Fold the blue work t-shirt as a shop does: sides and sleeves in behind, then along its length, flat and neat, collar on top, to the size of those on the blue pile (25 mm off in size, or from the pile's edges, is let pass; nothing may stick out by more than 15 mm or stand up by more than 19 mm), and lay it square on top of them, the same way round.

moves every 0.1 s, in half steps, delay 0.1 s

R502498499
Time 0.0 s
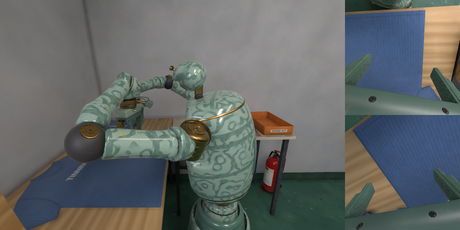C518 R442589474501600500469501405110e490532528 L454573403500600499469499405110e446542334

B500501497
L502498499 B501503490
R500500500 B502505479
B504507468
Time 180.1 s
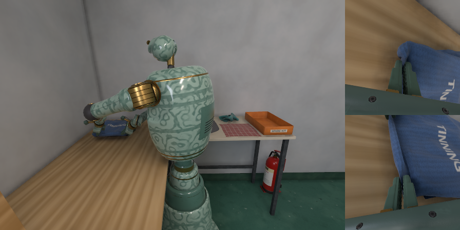C518 R395627532429561535503452588006e480575568 L350627536460580545503452588005e393557448

R500510433492502497500 L499508436491500500500
R500510433491500495500 L499508436491500500500
R499508434489500496500 L500508433491500500500
R499506434489502496500 L500508433491500500500
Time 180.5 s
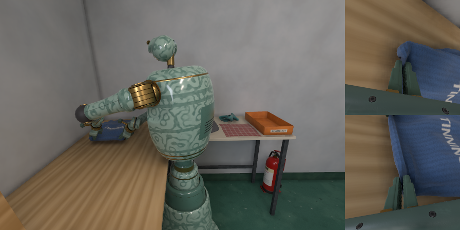C518 R395629518431565532502457590006e476579559 L349629523460583540503457590005e390555437

R499508434490502498500 L499508436491500500500
R500508433492502497500 L499508436490500498500e492484457
R499508434491500495500 L499508436490500498500
R499508434489500496500 L501508435489500501500
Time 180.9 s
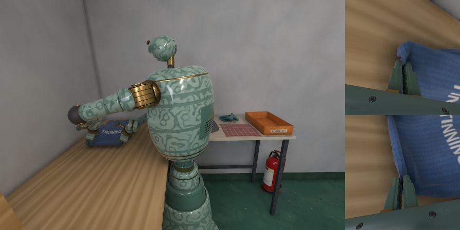C518 R394631505433568529503463593006e473582549 L349631509461585535503463593005e388553427

R499510434489502496500 L501510435489500501500
R499510436489502496500 L499510436488500499500
R500510442489500496500 L498508443488500499500
R499508453490500498500 L500508451491500500500
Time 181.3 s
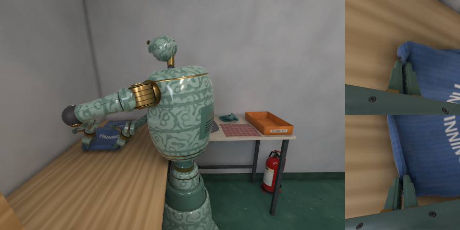C518 R394633491435572525503470595006e471583538 L348633496460587529503470595005e387551418

R501506466492500497500 L501506466494500501500
R502504477 L500506478496500500500
R501504488497500499500 L501504488
hold
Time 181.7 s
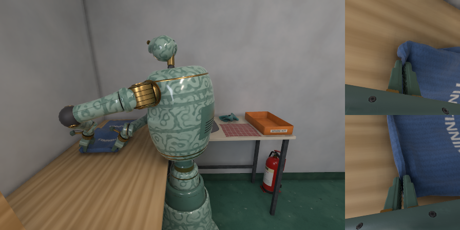C518 R394634485436574522503474596006e470584532 L348634490460588526503473596005e387550413

hold
hold
R500500500
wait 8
R501504497500500500510 L500504496498500501510
R499506494500500500528 L499506494497500499529
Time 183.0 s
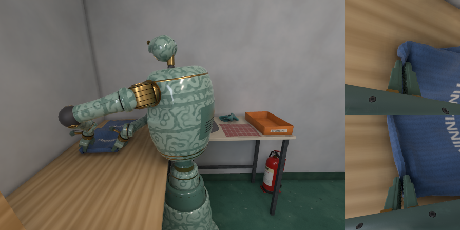C518 R394634485436574522503474596009e470584532 L348634489460588525503474596005e387550413

R498498492496500500500 L500498491496500500500
R499482494491500500503 L500482496494500501503
R498456501489500501500 L498456501490498503500e492464511
R496434506487500502500 L495434509487498504503
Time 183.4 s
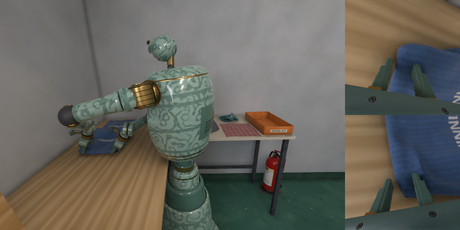C518 R394632483436575519503478597037e470584532 L348633488460589522503477597037e387550413

R494422510487500500500 L495422512487500506500
R493422512487500500505 L495420513487500506500
R492420511488500499500e489476528 L493420512487498506500
R494428510489500501500 L495426512487498506500
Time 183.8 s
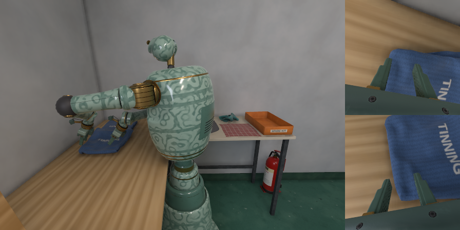C518 R392617485436576512503487599042e469581538 L347617490455588514503486599040e385540416

R496452506 L497454508
L499482503496500502503
R500498500500500500500
L500500500500500500500
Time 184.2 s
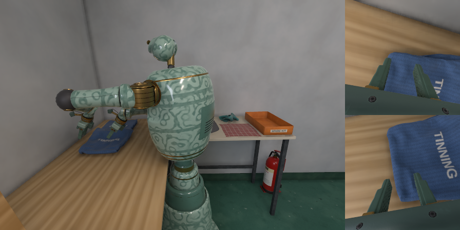C518 R391609487436576509503491600042e467578541 L346609491453588509503492600043e385534419

hold
hold
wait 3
B500500496
B500500485
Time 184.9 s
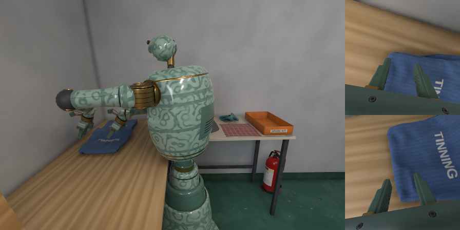C518 R391609487436576509503491600042e467578541 L346609491453588509503491600043e385534419

L500498500 B500500469
B500500454
B500500441
B500500432
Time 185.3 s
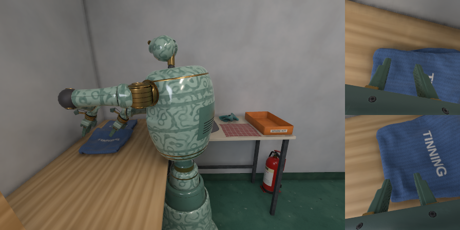C518 R393609496437576514511491599042e473578544 L348609504454588513511491599043e382534429

B500500427
B500500427
B500500432
B500500440
